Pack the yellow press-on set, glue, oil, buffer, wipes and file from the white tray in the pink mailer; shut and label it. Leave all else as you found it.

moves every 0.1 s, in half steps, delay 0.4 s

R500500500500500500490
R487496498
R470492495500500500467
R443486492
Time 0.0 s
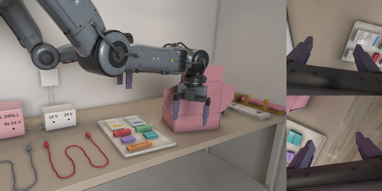C515 R542573425500600501591500457094e477510365 L477560505500600500549500413094e404520455

R417478490500500500460
R397472489500500500460
R386470490498500501467
R387470492
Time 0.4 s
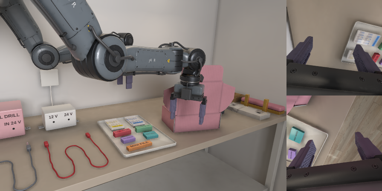C515 R538571424500600501590500457084e475512363 L477560505500600500549500413094e404520455

R395472495
R417478497
R442484497
R468490499501500502500
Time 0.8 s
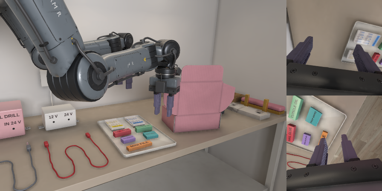C515 R515565422501600500591500458030e467521351 L477560505500600500549500413094e404520455

hold
hold
hold
R500500500
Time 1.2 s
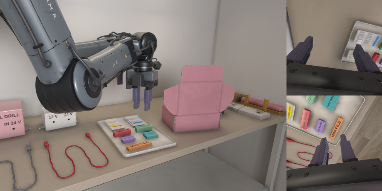C515 R498560421500600500591500458030e465524343 L477560505500600500549500413094e404520455

hold
B500497504
B501493510
B501488517
B501483523
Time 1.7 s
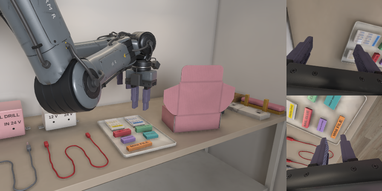C515 R498560421500600501591501458030e465524342 L477560505500600500549500413094e404520455

B502478530
B502474536
B503470542
B504466547
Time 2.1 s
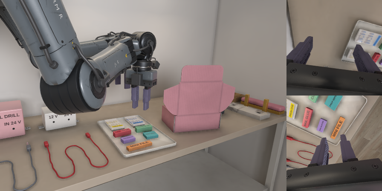C515 R498560422500600501592501461030e467524342 L474560505500600500552500415094e404520452

B504462552
B504458558
B505455563
B506452566
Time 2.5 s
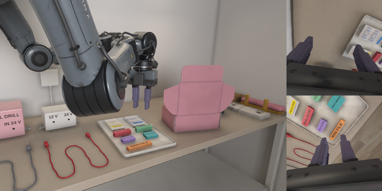C515 R499560423500600501596501472030e477524340 L465560503500600500562500422094e402520443

B506450570
B507448573
B507446576
B508444578
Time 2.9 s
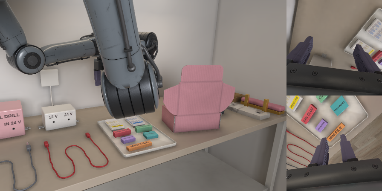C515 R500560426499600500600501491030e493524340 L452560497501600500576500435094e401520428

B508442580
B508441581
B508441582
B508442582
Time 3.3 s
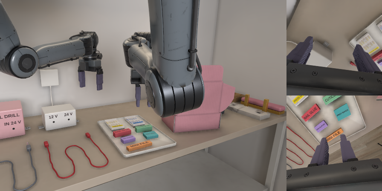C515 R500560429499600500599500514030e513524344 L437560488501600500589499454094e404520409

B508442582
B508442581
B507443579
B507445577
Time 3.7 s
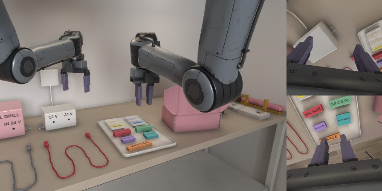C515 R501560433499600500592500538030e534524354 L425560474501600500597499478094e412520389

B507447575
B507449572
B506451568
B505454564
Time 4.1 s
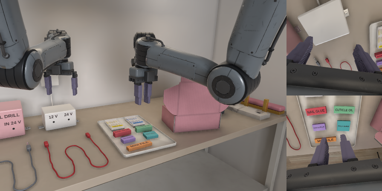C515 R499560437499600500580500560030e552524369 L416560458501600500600499502094e424520372

B505457560
B504460555
B504464550
B503468545
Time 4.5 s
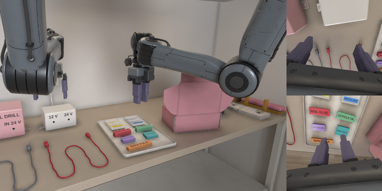C515 R497560440499600500565500576030e564524386 L411560442500600501597499524094e439520360

B503472539
B502476533
B502481526
B501486520
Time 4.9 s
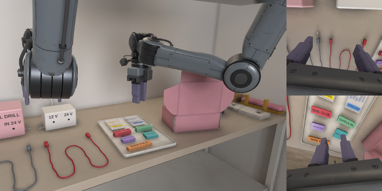C515 R496560442499600500551500586030e570524400 L410560429500600501592499540094e452520353

B500490514
B500495507
hold
hold
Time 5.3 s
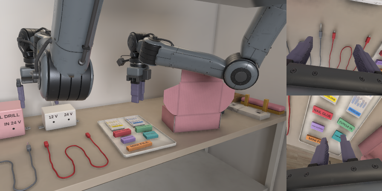C515 R495560443499600500543501590030e573524409 L411560422500600501587499549094e460520350

hold
hold
hold
hold
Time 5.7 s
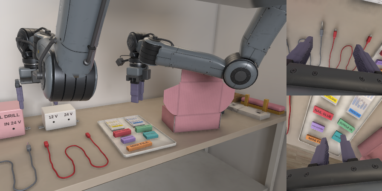C515 R494560443499600500541501591030e574524411 L411560421500600500586500550094e462520349

hold
R498500508504496500500
R491498521510492502500
R485496531517488502500
R477492542525480505500
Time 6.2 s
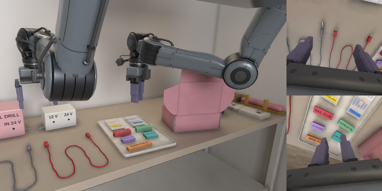C515 R494560443499600500541501591030e574524411 L411560421500600500586500550094e462520349

R470488554532474505500
R461484564537470505500
R450478567542464507500
R440472566546456510500
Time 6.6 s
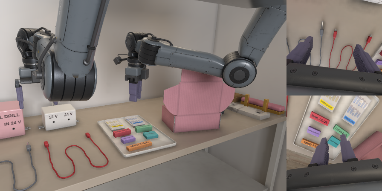C515 R492560448498600510534492594030e573523413 L411560421500600500586500550094e462520349

R432464563548450509500e513484541
R423460555550446509500
R417460544550440509500
R411462525549434508500e511472551
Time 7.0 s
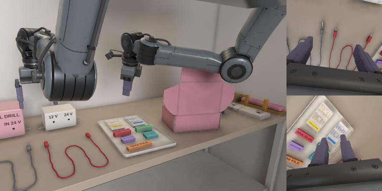C515 R482555462487592537511464593030e573520420 L411560421500600500586500550094e462520349

R411464502547428507500e512464557
R413468481543422504500e510458561
R419480450537416501500e505448565
R437500425529412496500e500436568
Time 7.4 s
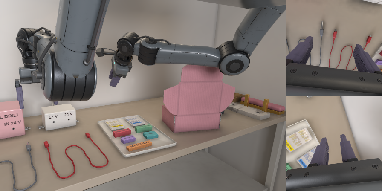C515 R464547473460572557477432570030e575516430 L411560421500600500586500550094e462520349

R470522414520412487500e498426569
R511544419512418476500e498422564
R553562438504428466500e500418559
R588570462497438456500e501416554
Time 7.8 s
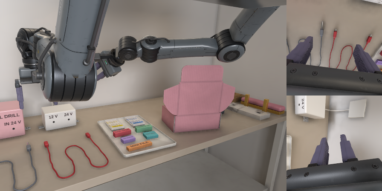C515 R445541466427554542450416522030e576506444 L411560421500600500586500550094e462520349

R621568490492448450500e505416547
R643558510488460448500e508416541
R657542527487472446500e507418535
R663524538486482444500e508426528
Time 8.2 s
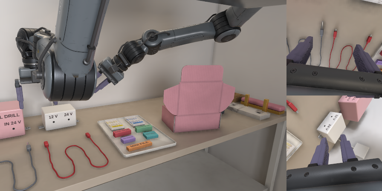C515 R451552450426568502433428480030e575489458 L411560421500600500586500550094e462520349

R660506542484490445500e511428521
R650490543484498449500e507436517
R634478539487504455500e511444512
R617472533488508461500e512452510
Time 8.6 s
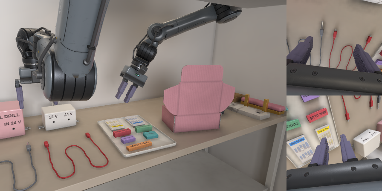C515 R483563454460589479418455465030e578472467 L411560421500600500586500550094e462520349

R597472525489508467500e507458505
R577472520492508472500e504466503
R555476514494508480500e505480504
R536486508495504487500e504488498
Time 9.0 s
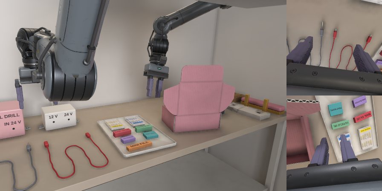C515 R514560463493595469407483468030e581458471 L411560421500600500586500550094e462520349

R515494503499502494500e498494501
R503498501
hold
hold
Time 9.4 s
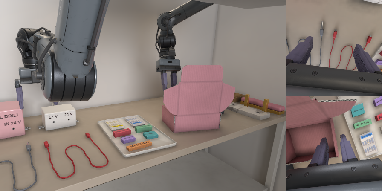C515 R529555467508593464403498474030e583451472 L411560421500600500586500550094e462520349

hold
R499516498
R499532498
R499550498
R498560501
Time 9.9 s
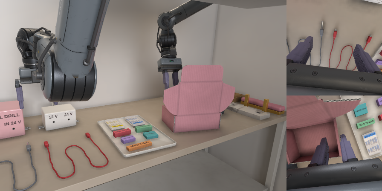C515 R530554468509593464403500475030e584450472 L411560421500600500586500550094e462520349

R500552500
R500536500500498500500e492532493
R501518502
hold
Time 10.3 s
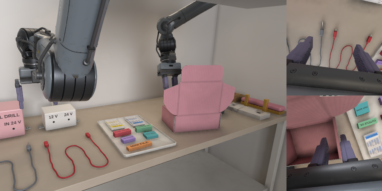C515 R530561467509593464403500475030e581454472 L411560421500600500586500550094e462520349

hold
R496514500500502500500
R492532502
R493544499
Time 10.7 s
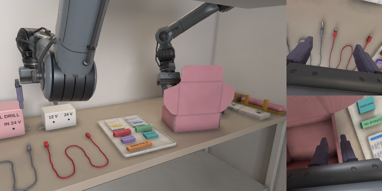C515 R530569467510593464403500474030e579460470 L411560421500600500586500550094e462520349

R496550500
R498544501
R500534500502500499481
R500518500
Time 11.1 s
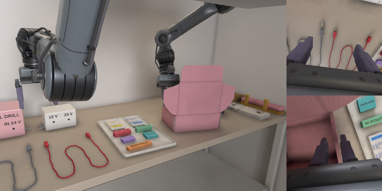C515 R529573468509593463403500475030e577463469 L411560421500600500586500550094e462520349

R500506500
R501500502
hold
hold
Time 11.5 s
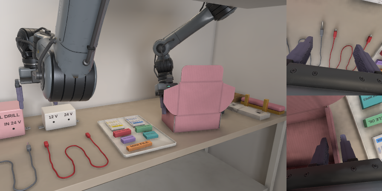C515 R529582468510593464403500475030e573469467 L411560421500600500586500550094e462520349

hold
R500500500500500500497
R500500500500500500497
R500500500500500500497
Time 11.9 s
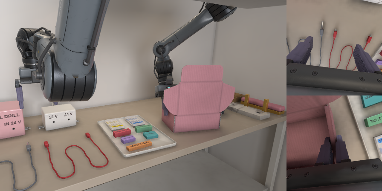C515 R529583468510593464403500475013e573470467 L411560421500600500586500550094e462520349

R500500500500500500497
R501500497500498500497
R505500488498486501497
R510500476498472501497
R513500468500462500500
R517500464500456500500
R522500465500454500500
R526500468500454500500
R528498472500454500500
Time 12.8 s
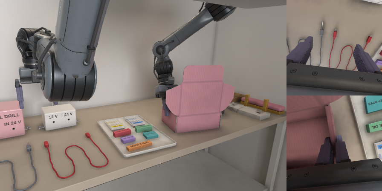C515 R530583465513593465407500464013e572469467 L411560421500600500586500550094e462520349

R529498473499454498500
R531500477499456498500
R534500479500456500500
R536500483500454500500
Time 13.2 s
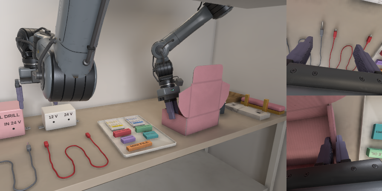C515 R535583457524593472424500435013e570467467 L411560421500600500586500550094e462520349

R537500485500454500500e513502502
R536500487500456500500e520506503
R541500492500456500500e522506504
R541500496500456500500e527508504
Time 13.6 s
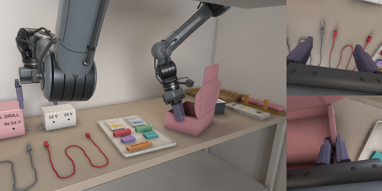C515 R542583452533593482452500412013e569465467 L411560421500600500586500550094e462520349

R540500499500456500500
R540500503500454500500
R540500508500454500500e523496506
R540500511500456500500e537504505
